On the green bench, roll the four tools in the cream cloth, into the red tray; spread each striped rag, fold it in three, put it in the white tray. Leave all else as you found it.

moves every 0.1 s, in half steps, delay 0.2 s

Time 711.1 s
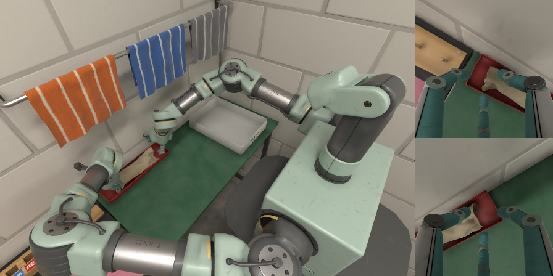C545 R442677419467588535592538491054t500465647i530517647m469517647e523596419 L400677366458588524470462587053t500535647i530483646m470482647e436601286

hold
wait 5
R502500501
hold
hold
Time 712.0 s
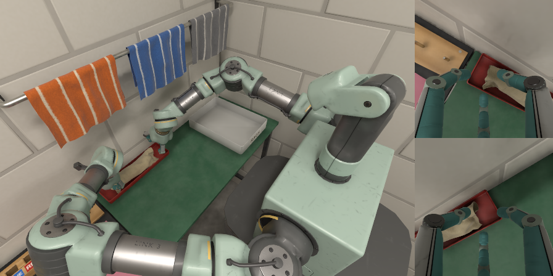C545 R442677418468588535592538491054t500465647i530517647m469517647e523596419 L401677365458588523470462587053t500535647i530483646m470482647e436601286

R504496500
R504496500
B498499500
B488497500
L504496500 B473493500
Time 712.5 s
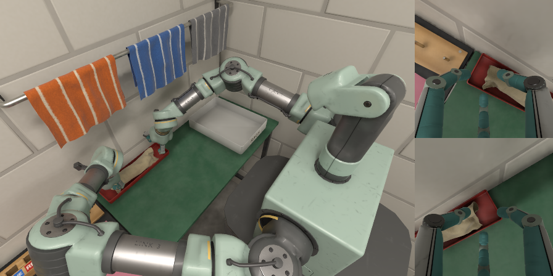C545 R442677418468588535592538491054t500465647i530517647m469517647e523596419 L401677365458588523470462587053t500535647i530483646m470482647e436601286

B459489499
B451487499
B452487499
R504498502500500500500 B461490499
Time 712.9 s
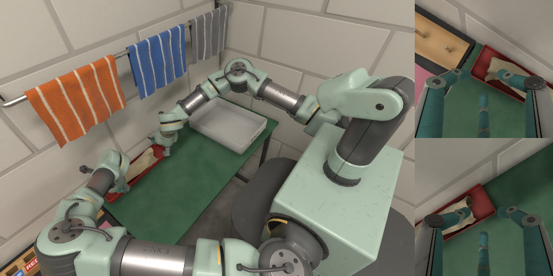C545 R453677414468588535592537490054t500465647i530517647m469517647e538595413 L411677361459588523470462588053t500535647i530483646m470482647e450600279

B476494500
L486512507499500497500
L487510505
hold
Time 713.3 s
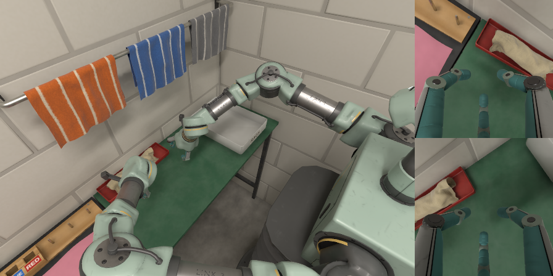C545 R469676407467588535592538490054t500465647i530517647m469517647e548597408 L427675354458587524470462587053t500535647i530483646m470482647e461601276

hold
hold
R513488495
hold
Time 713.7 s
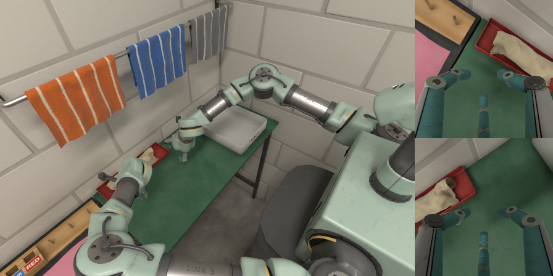C545 R466677408468588535592537490054t500465647i530517647m469517647e548595409 L424677356459588523470463588053t500535647i530483646m470482647e460600275

hold
hold
hold
hold
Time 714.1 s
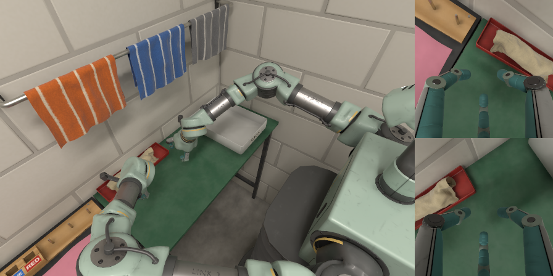C545 R467677408468588535592537490054t500465647i530517647m469517647e548596408 L425677355459588524470462588053t500535647i530483646m470482647e461601275

hold
R506494500498496504500 L506494500504504500500
R504494500496492509500 L506492502509508499500
R504490502495486517500 L507490505518514499500
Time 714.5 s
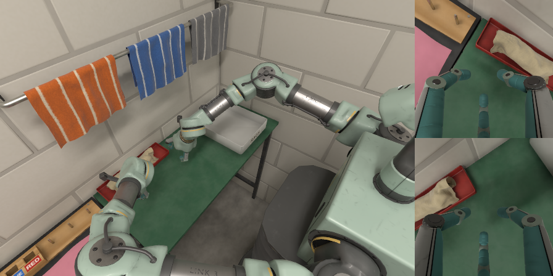C545 R467677408468588535592538491054t500465647i530517647m469517647e548596409 L425676355459588524470462588053t500535647i530483646m470482647e461601275

R506488502493480521500 L510486508522518499500
R507482505493476527500 L513482510529524499500
R508478506490474528500 L514478513530526500500
R508476506489472532500 L514476513533528499500
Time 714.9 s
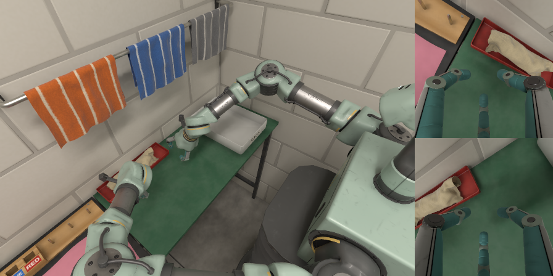C545 R467675408457585529589546497054t500465647i530517647m469517647e554596416 L426675356462585536477454586053t500535647i530483646m470482647e460603268

R508474506489472532500 L513474514533528499500
R506472507490470533500 L515472515533530499500
R505472509490472533500t500496500i503502500m497502500 L515470517533528499500t500504500i504498500m496498500
R507470509490476535500t500489500i509505500m491505500 L515470517536524498500t500511500i510494500m491495500
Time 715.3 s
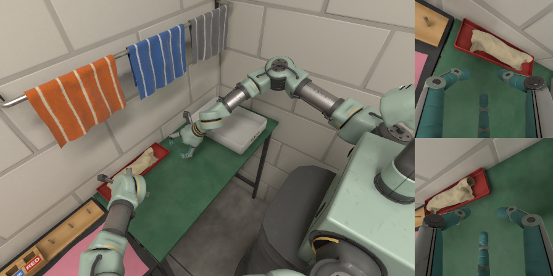C545 R467671409436575514577564509054t500465647i530517647m469517647e566600426 L429671360472575559492436577053t500535647i530483646m470482647e460608258

R507470509487480536500i509505500 L514468519538520497500i509495500
R509466510486484538500 L516466520541516496500
R508464512486486539500 L517462522543512496500
R507462514485488541500 L516460524544510494500
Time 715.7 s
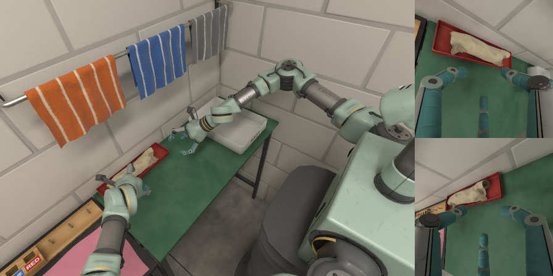C545 R467665410421561500560579513073t500455647i538522647m462522647e577608434 L431665364482561577499421562073t500545647i538478646m462478647e461614252

R507460514485490541500 L517460527544510494500
R508458516485490541500 L516458529543510496500
R507458518485492541500e552590507 L516458529543508496500
R509458521487494540500e546600498 L516458529542504498500
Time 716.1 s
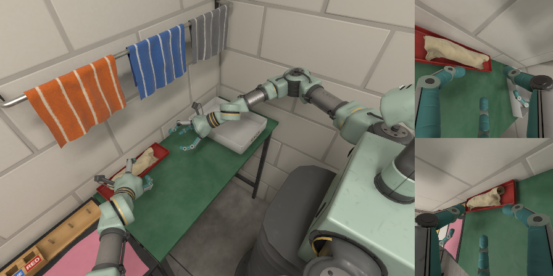C545 R468658412409540490539592509075t500455647i539523647m461522647e588621439 L433658369489540591500408540074t500546647i539478646m461478647e462622249

R509460519489498541500 L518458529541500500500
R511458520494506541500 L520458530540492504500
R513460521496514540500e526634459 L523458533539486506500
R515458521498520540500e516644442 L525458534538480507500
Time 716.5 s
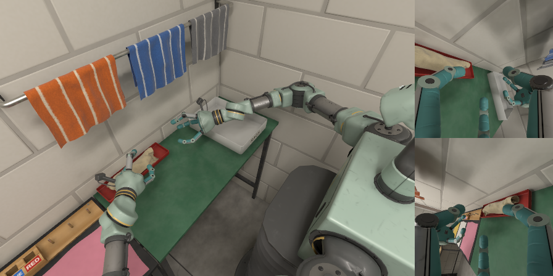C545 R468652415403520486519598504075t500455647i539523647m461522647e595638437 L435652373491520598500402520074t500546647i539478646m461478647e465636249

R515460526499522539500e508648425 L526458537538480507500
R516460529499524539500e496640412 L526458537537478509500
R517462531497524538500e486626405 L526462537537478509500
R517462531498524540500e478610402 L526462537537478509500
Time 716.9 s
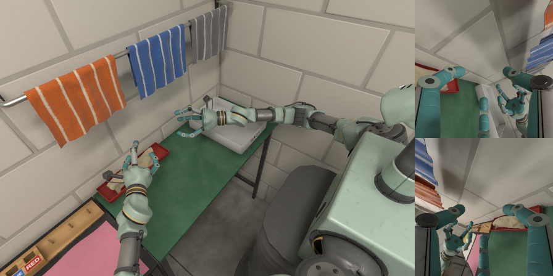C545 R471644420400494498494600502075t500455647i539523647m461522647e598662427 L439644380478494597503400495074t500546647i539478646m461478647e464638254

R516464533498524540500e472592401 L525464539537478509500
R516468533502528536500e465580398 L525464539534474512500
R517468531506530531500e457568397 L524468541529470514500
R517470531508534527500 L524470541524466515500
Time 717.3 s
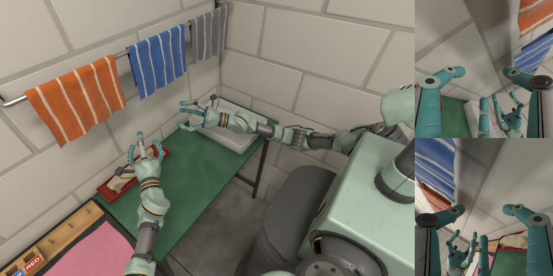C545 R473638425404475510475597503075t500455647i539523647m461522647e595679410 L442638386468475591509403477074t500546647i539478646m461478647e467647263

R516470533509536525500 L524472541522464516500
R518472536509536525500 L524472541522464516500
R518474536511536526500 L523472542522464516500
R519474536511536526500 L525474543522466516500
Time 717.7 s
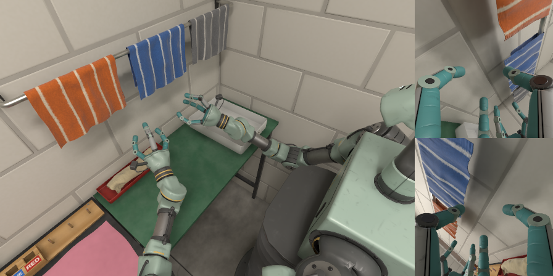C545 R476632432414457528460590516075t500455647i539523647m461522647e586688394 L445632393453457577526410465074t500546647i539478646m461478647e471656278

R518476536511534526500 L524476545522466516500
R518478536510532524500e454492459 L524480541520468515500
R516480533508530523500e461488475 L521480537518470514500
R514484528506524518500 L517484531515476511500
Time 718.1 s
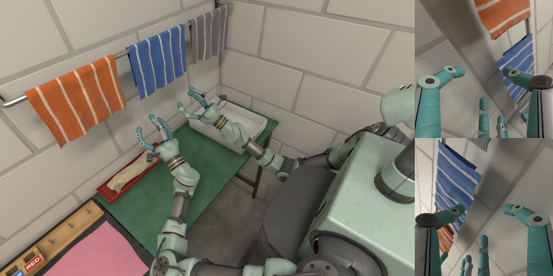C545 R479629438427445539453583529075t500455647i539523647m461522647e578689383 L448629399444445562539417461074t500546647i539478646m461478647e480663295

R511488520503520512500 L514488523511482509500
R509492510503512508500 L510492513507490505500
hold
R503496499
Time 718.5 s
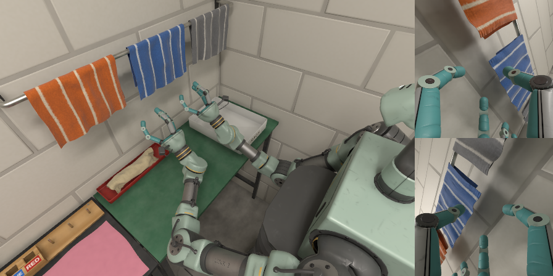C545 R481626443439436547450577539075t500455647i539523647m461522647e574687381 L451626405440436548550423461074t500546647i539478646m461478647e486664306

hold
hold
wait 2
L501498498
R500496496 L500498496
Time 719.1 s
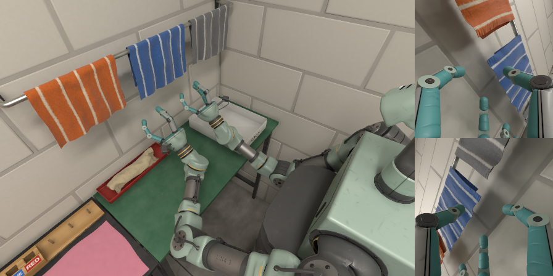C545 R482626444440436547449576540075t500455647i539523647m461522647e574687381 L451626405440436548551423460074t500546647i539478646m461478647e486664306

hold
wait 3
R497492503t500501500i499500500m501500500 L498492504i499500500m501500500
R490486509t500505499i494497499m506497499 L492486508t500495499i494503499m506504499
R480476516t500502500i498499500m502499500e482476532 L486476512t500497500i498501500m502501500
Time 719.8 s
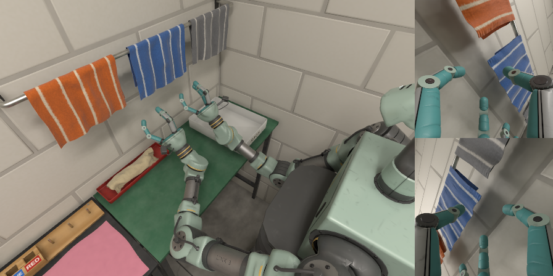C545 R481626443440436547449576540075t500455647i539523647m461522647e573687381 L451626405440436548551423461074t500546647i539478646m461478647e486664306

R474470521t500506499i493496499m507496499e479468539 L483468515t500494499i493504499m507504499
R471460522t500499500i501500500m499501500e475464544 L480460517503500499500t500500501i501499501m498499501
R473454523t500501500i500499500m501500500e471462538 L480456517i500500501m500500501
R477448519m499501500e473462532 L483452515t500500501
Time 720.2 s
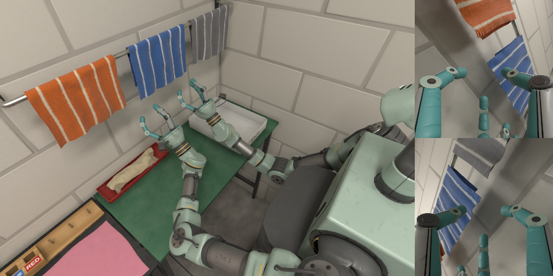C545 R477622447440435547449576540064t500459646i534520646m466520646e570683386 L448622407440436548551423460063t500541646i534480646m466480646e485661309

R483446515e474464526 L487450510t500499500
R488446508i500501500 L493450506
R491450505 L494454504
R495458502 L497460501
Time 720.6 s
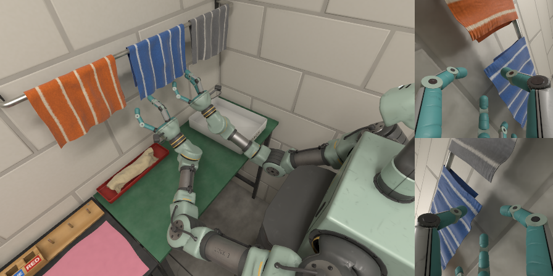C545 R473613450440435547449576540066t500459646i536520646m465521646e566677390 L445614410440435547550424460066t500541647i536479647m465479647e484656312

R497464501 L498468499
R501478498 L501480498
hold
hold
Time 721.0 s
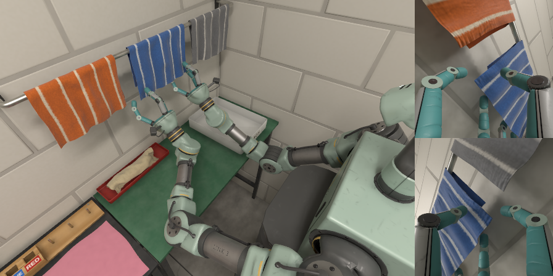C545 R472608451440436547449576540066t500459646i535521646m465521646e563674390 L444609410440436547550424460066t500541647i536479647m465479647e483654312

hold
R503496499
Rt500503500i497498500m502498500 Lt500497500i497502500m503502500
Rt500506499i493496499m507496499 Lt500495499i493504498m507504498
R503496497t500503500i498498500m502498500 Lt500497500i497502500m502501500
Rt500507498i492495498m509495498 L503496497t500494499i492505498m508505498
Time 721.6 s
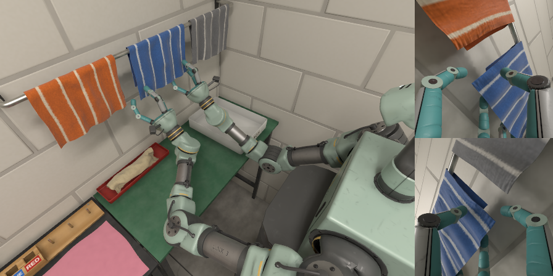C545 R472607451440436547449576540061t500461646i533519646m467519646e563674390 L444608410440436547550424460061t500539647i533481647m467481647e483653312

Rt500513497i485491495m516491495 Lt500497500i499501500m501501500
R503496497t500501500i499499500m502499500 Lt500496499i495503499m506503499
Rt500506500i493496499m507496499 Lt500500501i501499501m499499501
R503496497t500497502i505503503m495503503 Li500500501m500500501
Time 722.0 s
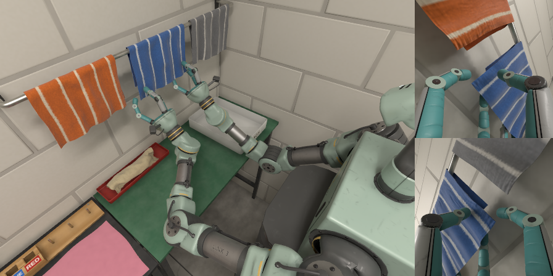C545 R472607451440436547449576540039t500471644i523513643m477513644e563674390 L444608410440436547550424460051t500534646i528484646m471484646e483653312

Rt500502500i497499500m502499500 L503496497t500494499i493504498m507504498
R503496497t500506499i491495498m509495498 Lt500497500i499501500m501501500
Rt500508498m511494497 Lt500493498i492505498m508505497
Rt500505499i494496498m506496498 Lt500501501i502499501m497499501
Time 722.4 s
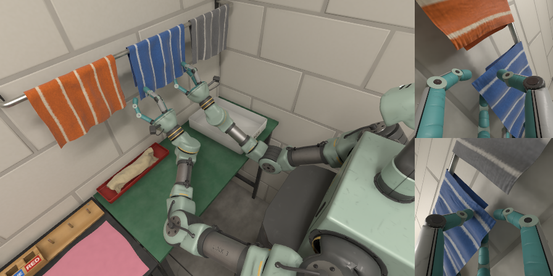C545 R472607451440436547449576540040t500470646i524514645m477514645e563675390 L444608410440436547550424460044t500531646i525485646m475485646e483654312

R503496497t500506499i493496498m507496498 Lt500499500i499500500m501500500
Rt500503500i497498500m502498500 Lt500493499i492504498m508504498
Rt500501500i500500501m500500501 L503496497t500498500i498501500m502501500
Rt500499501i502501502m498501502 Lt500492498i490506497m510506497
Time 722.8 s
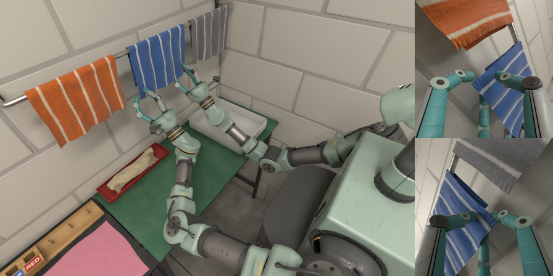C545 R472607451440436547449576540020t500479644i514508642m487508643e563675390 L444608410440436547550424460041t500529646i524486646m476486646e483654312

R503496497i503502502m497502502 Lt500501501i502499502m498499502
R504496495500498500500t500498502i504502502m496503502 Lt500494498i493504498m507504498
Rt500497501i505503502m494504502 L503498497t500501501i504498502m496498502
Rt500497502i505503502m494503502 Lt500496499i495503498m505503498
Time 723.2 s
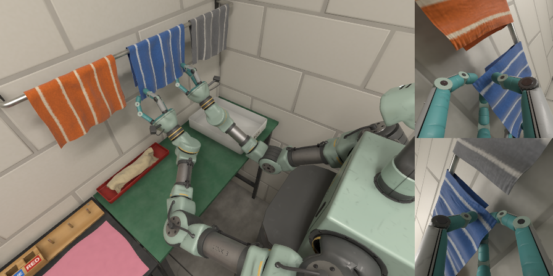C545 R472607451440436547449576540022t500478645i515509644m485508644e563675390 L444608410440436547550424460028t500524645i518489645m482489645e483654312

Rt500498501 Lt500503502i505497502m495497502
Rm498501501
Rt500504499i496498499m504498499 Lt500501501i501499501m498499501
Rt500512495i485492493m515492493 Lt500493497i491506496m509505496
